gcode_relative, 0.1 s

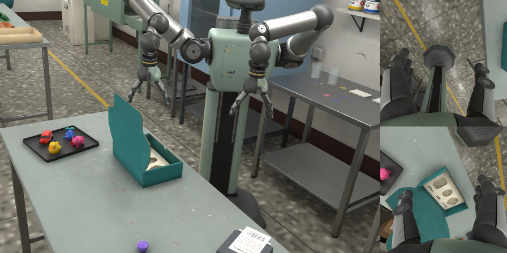R 352 -436 223, 0 0 -100, 0 100 0, 126, tips 0 -75 145, 23 74 147, 0 74 147, -23 74 147. L 483 -42 236, 0 0 -100, 0 -100 0, 126, tips 0 76 145, 23 -74 147, 0 -74 147, -23 -74 147. Base. Camera 1827 -457 805, -90 12 -42, 10 99 8

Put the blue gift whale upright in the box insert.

M100 (base) -15.8 -13.2 1.3
